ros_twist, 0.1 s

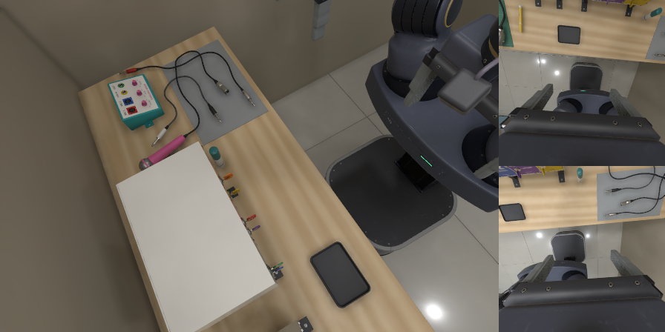R 386 -222 1205, 0 0 -100, 0 -100 0, 110. L 367 88 1229, 0 0 -100, 0 -100 0, 110. Camera 637 148 1563, -10 -40 -91, -87 47 -11

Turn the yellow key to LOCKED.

right_twist: {linear: {x: 0.028, y: 0.022, z: -0.039}, angular: {x: 0.23, y: -0.15, z: 0.18}}
right_gripper: {position: 0.070}
left_twist: {linear: {x: -0.007, y: 0.008, z: 0.012}, angular: {x: 0.00, y: 0.00, z: 0.00}}
left_gripper: {position: 0.110}
